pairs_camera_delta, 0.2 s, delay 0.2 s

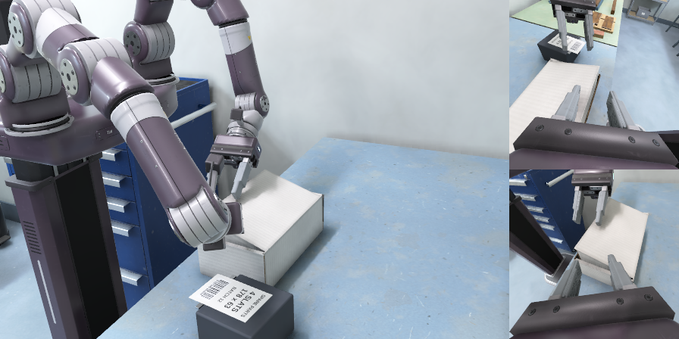R -61 97 857, 6 15 99, 99 -10 -4, 50. L -65 42 988, -27 84 -47, -93 -10 35, 50. Base. Camera 571, -5 -92 -40

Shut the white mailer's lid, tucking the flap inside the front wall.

R: position x=-27 y=+9 z=-44 rotation rx=+15.4 ry=+23.3 rz=+22.8 grip=-20 | L: position x=-3 y=+30 z=+19 rotation rx=+0.7 ry=+5.1 rz=+2.3 grip=-1 | base forward=+0 left=+0 turn_left=+0.0
